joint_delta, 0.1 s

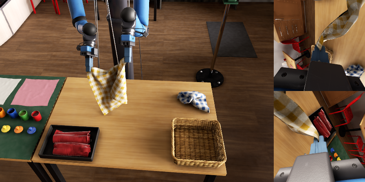R joints -37 -4 120 -20 -73 -42, 493 3 306, 72 14 -68, 68 -28 67, 2. L joints -2 0 141 -6 -102 -93, 484 227 398, 61 9 -78, -79 5 -61, 3. Torso joints 831. Base. Camera 1403 510 1156, -67 -18 -72, -22 97 -3

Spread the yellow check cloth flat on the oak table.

R511522522523429413498 L533492503527479502497 B500500500
